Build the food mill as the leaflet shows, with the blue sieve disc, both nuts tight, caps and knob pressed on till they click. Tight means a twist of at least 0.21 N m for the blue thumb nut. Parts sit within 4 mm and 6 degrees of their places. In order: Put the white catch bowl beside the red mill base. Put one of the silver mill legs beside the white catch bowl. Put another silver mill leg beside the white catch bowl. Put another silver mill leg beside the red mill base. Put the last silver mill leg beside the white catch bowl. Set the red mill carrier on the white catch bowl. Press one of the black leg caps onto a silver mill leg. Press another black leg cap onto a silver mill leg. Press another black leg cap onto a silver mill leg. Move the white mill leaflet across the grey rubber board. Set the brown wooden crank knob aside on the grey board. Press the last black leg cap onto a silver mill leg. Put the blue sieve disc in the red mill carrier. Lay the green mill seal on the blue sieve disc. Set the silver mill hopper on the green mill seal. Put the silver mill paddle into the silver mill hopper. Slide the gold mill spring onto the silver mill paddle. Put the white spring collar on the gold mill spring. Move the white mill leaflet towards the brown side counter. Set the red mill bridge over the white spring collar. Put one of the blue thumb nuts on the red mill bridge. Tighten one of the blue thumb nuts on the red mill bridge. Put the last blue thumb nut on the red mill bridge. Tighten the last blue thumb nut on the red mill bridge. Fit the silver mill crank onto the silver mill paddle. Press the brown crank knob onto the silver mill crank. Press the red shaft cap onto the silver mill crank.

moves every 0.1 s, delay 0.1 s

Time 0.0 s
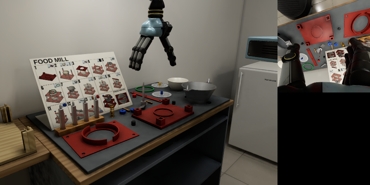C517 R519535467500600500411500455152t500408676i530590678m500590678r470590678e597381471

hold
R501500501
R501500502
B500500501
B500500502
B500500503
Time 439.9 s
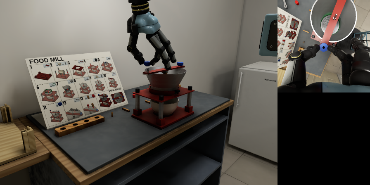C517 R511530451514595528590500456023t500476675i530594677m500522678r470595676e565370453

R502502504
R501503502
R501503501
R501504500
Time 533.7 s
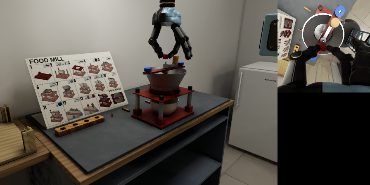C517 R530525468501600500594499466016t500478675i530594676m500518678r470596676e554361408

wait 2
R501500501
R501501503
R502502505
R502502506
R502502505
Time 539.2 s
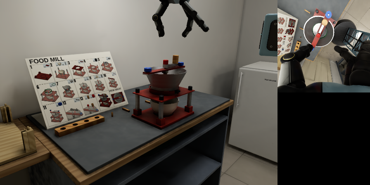C517 R537504466501600500594499466069t500452676i530622660m500545678r470624657e577350399

hold
hold
hold
hold
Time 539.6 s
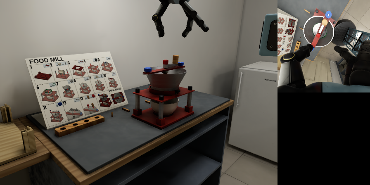C517 R537504466501600500594499466069t500452676i530622660m500545678r470624657e576350399

hold
hold
hold
hold
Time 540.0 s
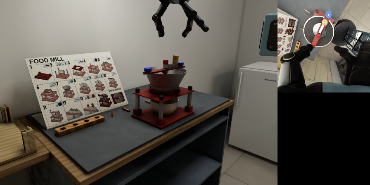C517 R537504466501600500594499466069t500452676i530622660m500545678r470624657e576350399

done
